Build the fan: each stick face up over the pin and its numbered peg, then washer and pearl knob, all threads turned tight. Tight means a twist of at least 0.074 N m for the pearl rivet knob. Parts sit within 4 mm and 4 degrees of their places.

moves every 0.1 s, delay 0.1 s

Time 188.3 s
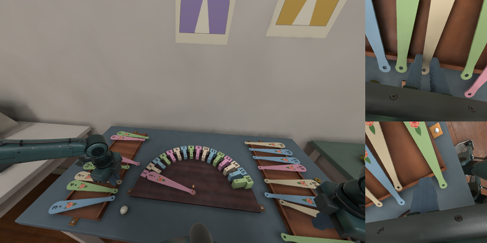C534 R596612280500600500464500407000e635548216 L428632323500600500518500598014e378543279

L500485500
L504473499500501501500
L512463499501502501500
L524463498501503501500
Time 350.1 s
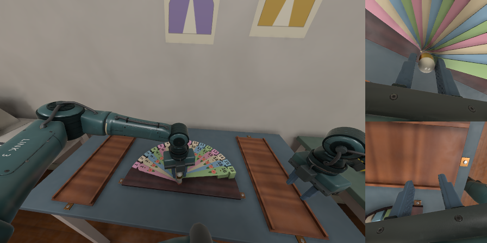C534 R595607302499600500518500402040e635542238 L498620324499600500597501524032e426545315

L500500500500442500500
L500500500500442500500
L500500500500447500500e500501500
L500500500500467500500
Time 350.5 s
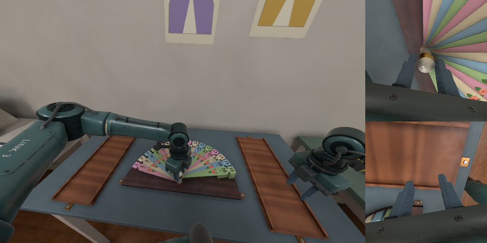C534 R595607302499600500518501402040e635542238 L498620324500600500542500591032e426546315

L500500500
hold
hold
L500500500500523500468
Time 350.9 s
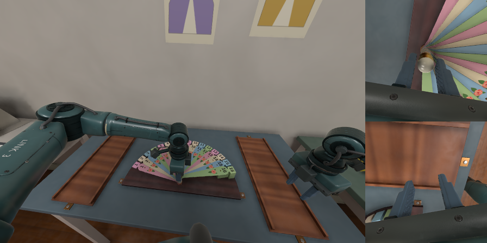C534 R595607302499600500518501402040e635542238 L498620324500600500514500599032e426546315

L500500500500545500500
L500500500500553500500e502496501
L500500500500554500500
L500500500500554499500
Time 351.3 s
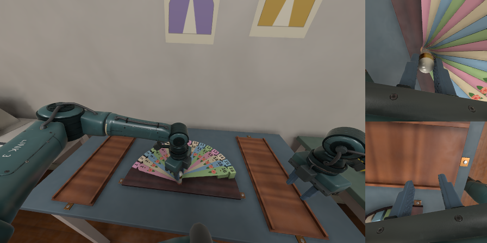C534 R595607302499600500518501402040e635542238 L498620324500600500563500577024e426545315

L500500500500553499500e499499500
L500500500500553500500
L500500500500554500500e502496500
L500500500500554500500
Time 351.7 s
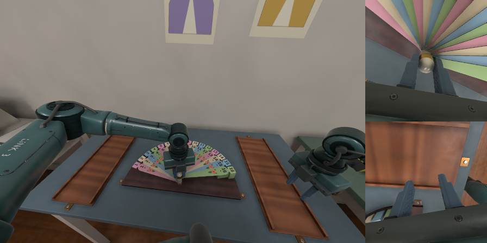C534 R595607302499600500518501402040e635542238 L498620324500600500600500506024e426545315

L500500500500554500500
L500500500500553500500e500498500
L500500500500553500500
L500501500500554500500
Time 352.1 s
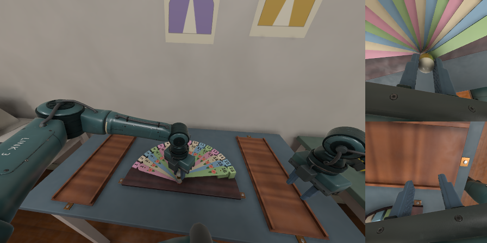C534 R595607302499600500518501402040e635542238 L498620324499600500573501431024e427544315

L500501500500554500500e500498500
L499501500500554500500
L499501500500554500500
L500501500500554500500e500498500
